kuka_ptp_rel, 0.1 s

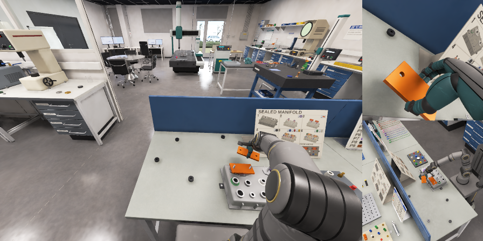R joints 24 7 -1 114 -2 23 4, 475 -183 109, -1 1 -100, 89 -45 -1, 47, tips 13 8 105, 20 68 105, 5 68 105. Torso joints 510. Base. Camera 27 163 638, 81 4 -59, 5 -100 0

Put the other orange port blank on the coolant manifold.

PTP_REL {A1 4.76, A2 0.34, A3 -0.59, A4 -1.60, A5 8.23, A6 4.96, A7 -14.75}
GRIP(32.0)
